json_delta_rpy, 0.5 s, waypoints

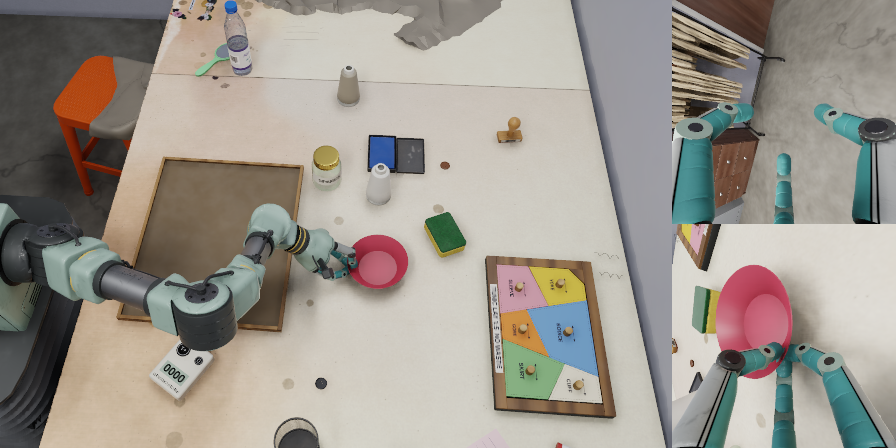R 162 -762 781, 7 -68 -73, -7 73 -68, 0, tips 0 -10 146, 5 4 146, -6 4 146. L 343 568 889, 28 74 -61, 70 -59 -40, 73, tips 0 45 146, 39 -22 146, -39 -22 146. Base. Camera -467 -787 1987, 52 4 -85, 7 -100 -1

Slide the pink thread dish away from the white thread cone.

{"right": {"position": {"x": -10.2, "y": 0.3, "z": -2.3}, "rotation": {"roll": 0.0, "pitch": 0.0, "yaw": -0.1}, "thumb": {"thumb_x": 0.0, "thumb_y": 12.3, "thumb_z": -6.4}, "index": {"index_x": -15.0, "index_y": -9.4, "index_z": -10.1}, "middle": {"middle_x": 14.0, "middle_y": -8.4, "middle_z": -10.0}}, "left": {"position": {"x": 0.4, "y": -0.1, "z": -0.1}}}
